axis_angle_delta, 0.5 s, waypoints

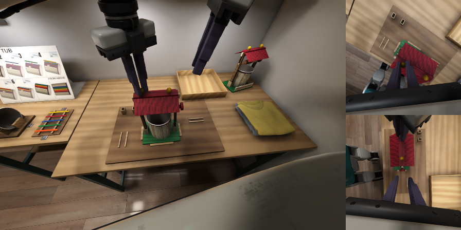R 429 -177 346, 8 23 -97, 94 -34 0, 30. L 457 -7 280, 0 0 -100, 51 -86 0, 15. Base. Head -16 50. Camera 144 -21 510, 61 -18 -77, -28 -96 0

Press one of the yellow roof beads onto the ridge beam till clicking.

right position: 0.0 0.0 0.0; rotation: 0.33 -0.94 0.00 0.1
left position: 0.0 0.0 -0.5; rotation: -0.12 -0.78 0.61 0.1; gripper: 0.0
base: 0.0 0.0 0.0
head: 0.1 0.0
